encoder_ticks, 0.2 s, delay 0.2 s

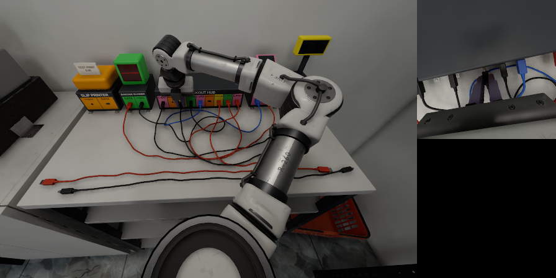R joints 42 107 -81 105 93 -85 63, 767 109 51, 30 2 -95, 4 -100 0, 11. Torso joints 624. Base. Head 0 49. Camera 249 0 428, 66 0 -75, 0 -100 0
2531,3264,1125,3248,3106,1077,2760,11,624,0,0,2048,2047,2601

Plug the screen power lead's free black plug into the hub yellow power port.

2520,3269,1109,3226,3089,1098,2750,0,624,0,0,2048,2047,2600
